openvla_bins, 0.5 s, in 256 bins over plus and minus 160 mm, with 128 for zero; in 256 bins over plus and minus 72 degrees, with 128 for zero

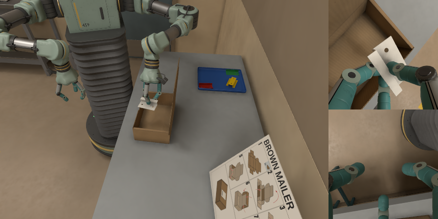R -428 -70 991, 0 70 71, 76 -46 46, 64, tips 0 -40 147, 34 20 146, -34 20 147. L -63 -38 921, -8 92 39, -36 34 -87, 0, tips 0 14 145, 5 -2 145, -6 -2 145. Base. Camera 802, 0 -70 -72

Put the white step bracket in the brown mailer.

128 128 128 128 128 128 114 128 128 128 128 128 128 128 128 128 127 144 137 127 128 129 5 128 128 128 128 128 128 128 128 128 128 128 128
